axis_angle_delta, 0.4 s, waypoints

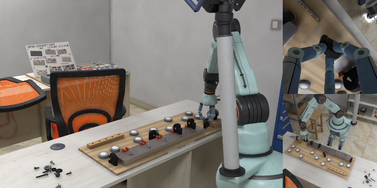R 356 -275 76, 1 0 -100, -26 96 0, 15, tips 0 -15 146, 13 7 147, -14 7 146. Base. Camera -651 1129 748, 71 -64 -30, -67 -75 2

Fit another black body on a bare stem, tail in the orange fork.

position: 0.3 4.5 8.3; rotation: 0.03 0.01 -1.00 14.4; gripper: 0.0; thumb: 0.0 0.3 -0.1; index: -0.6 -0.3 -0.3; middle: 0.5 -0.3 -0.3
base: 0.0 0.0 0.0
